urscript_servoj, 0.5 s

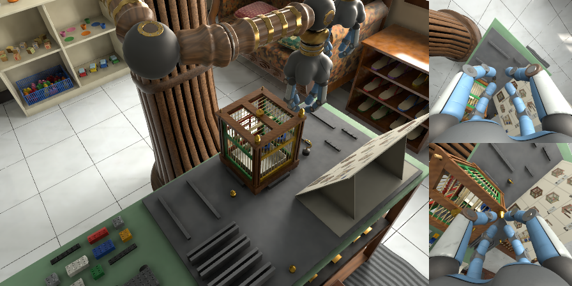R joints 16 79 -97 103 77 -85 88, 572 88 322, 0 0 -100, 100 0 0, 29, tips 0 -24 178, 24 0 179, 0 24 179, -24 0 178. L joints 84 72 -99 135 70 -96 -44, 459 363 341, 0 0 -100, 9 100 0, 36, tips 0 28 179, 28 0 179, 0 -28 179, -28 1 178. Torso joints 541. Base. Camera 1054 -528 973, -58 35 -73, 58 81 -7
servoj([0.2879, 1.3752, -1.6975, 1.8045, 1.3435, -1.4886, 1.5340]) # right
rq_move(217) # right
set_thumb([0.000, -0.024, 0.178]) # right
set_index([0.024, 0.000, 0.179]) # right
set_middle([0.000, 0.024, 0.179]) # right
set_ring([-0.024, 0.000, 0.178]) # right
servoj([1.4654, 1.2578, -1.7347, 2.3554, 1.2269, -1.6749, -0.7597]) # left
rq_move(208) # left
set_thumb([0.000, 0.028, 0.179]) # left
set_index([0.028, 0.000, 0.179]) # left
set_middle([0.000, -0.028, 0.179]) # left
set_ring([-0.028, 0.001, 0.178]) # left
set_torso([0.541])
set_base([0.000, 0.000, 0.0000])

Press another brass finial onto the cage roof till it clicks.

servoj([0.4577, 1.4159, -1.6867, 1.9086, 1.3915, -1.4830, 1.3956]) # right
rq_move(240) # right
set_thumb([0.000, -0.016, 0.176]) # right
set_index([0.012, 0.000, 0.174]) # right
set_middle([0.000, 0.012, 0.174]) # right
set_ring([-0.013, 0.000, 0.173]) # right
set_index([0.028, -0.001, 0.178]) # left
set_middle([0.001, -0.028, 0.178]) # left
set_ring([-0.028, 0.000, 0.179]) # left
set_base([0.000, 0.000, -0.0002])
